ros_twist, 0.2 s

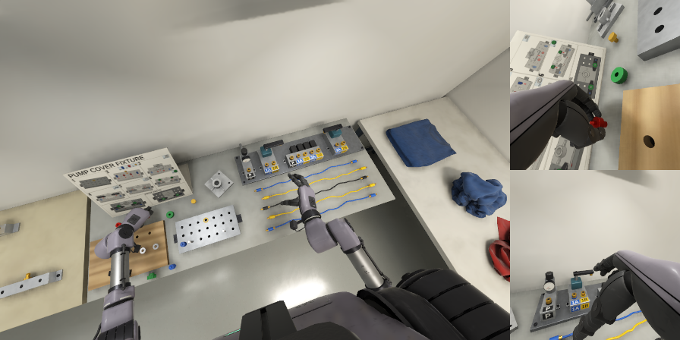R 342 -196 1090, 57 32 -75, 75 -57 33, 96, tips 15 -12 123, 26 105 124, 5 106 125, -16 106 122, -40 102 103. L 461 470 895, 28 27 -92, -70 71 0, 17, tips 15 -30 124, 22 -62 125, 5 -62 125, -11 -40 62, -27 -38 56. Base. Camera 213 -17 1765, 35 -11 -93, -30 -95 0

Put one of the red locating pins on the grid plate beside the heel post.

right_twist: {linear: {x: 0.000, y: 0.000, z: 0.000}, angular: {x: 0.00, y: 0.00, z: 0.00}}
right_gripper: {position: 0.096}
right_thumb: {thumb_x: 0.000, thumb_y: 0.000, thumb_z: 0.000}
right_index: {index_x: 0.000, index_y: 0.000, index_z: 0.000}
right_middle: {middle_x: 0.000, middle_y: 0.000, middle_z: 0.000}
right_ring: {ring_x: 0.000, ring_y: 0.000, ring_z: 0.000}
right_little: {little_x: 0.000, little_y: 0.000, little_z: 0.000}
left_twist: {linear: {x: -0.113, y: -0.144, z: 0.089}, angular: {x: 0.01, y: 0.00, z: -0.18}}
left_gripper: {position: 0.002}
left_thumb: {thumb_x: -0.002, thumb_y: -0.006, thumb_z: 0.001}
left_index: {index_x: 0.000, index_y: 0.000, index_z: 0.000}
left_middle: {middle_x: 0.000, middle_y: 0.007, middle_z: 0.000}
left_ring: {ring_x: 0.000, ring_y: 0.000, ring_z: -0.008}
left_little: {little_x: 0.000, little_y: 0.000, little_z: 0.000}
cmd_vel: {linear: {x: 0.000, y: 0.000}, angular: {z: 0.00}}
